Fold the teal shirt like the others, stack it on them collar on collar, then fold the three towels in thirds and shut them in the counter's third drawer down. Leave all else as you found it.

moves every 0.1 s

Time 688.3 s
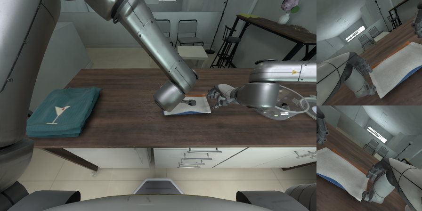C549 R571602347496598520496480598042t514521634i525580635m507580636r489580631e643520275 L514603347504598520499520402042t514478634i525420636m507420635r489420631e462489317 E500549

hold
hold
hold
L498499498
hold
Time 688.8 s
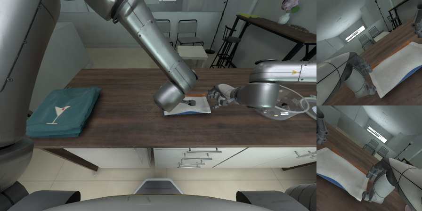C549 R571602347496598520496480598042t514521634i525580635m507580636r489580631e643520275 L514603347504598520499520402042t514478634i525420636m507420635r489420631e461489317 E500549

hold
hold
B497497500
B489492500
L500499498 B480484500
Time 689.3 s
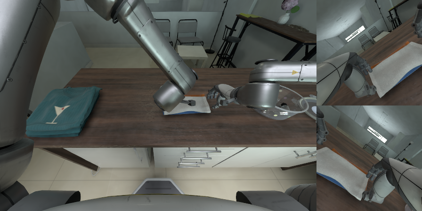C549 R571602347496598519496480598042t514521634i525580635m507580636r489580631e644520273 L514603347504598519499519402042t514478634i525420636m507420635r489420631e462488315 E500549

B471477501
B464470501
B457465500
B453462500
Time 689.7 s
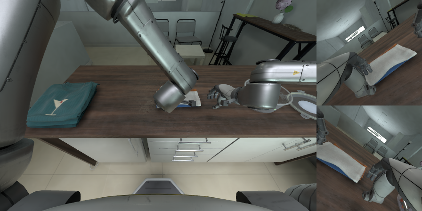C549 R571602347496598520496480598042t514521634i525580635m507580636r489580631e644520274 L514603347504598520499520402042t514478634i525420636m507420635r489420631e462488316 E500549

B449459501
B448457501
B447457500
B449459500
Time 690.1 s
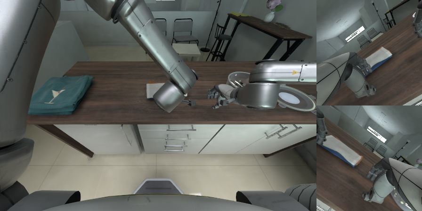C549 R571602347496598520496480598042t514521634i525580635m507580636r489580631e646520271 L514603347504598520499520402042t514478634i525420636m507420635r489420631e464489314 E500549

B452462500
B458466501
B464470501
B471476500
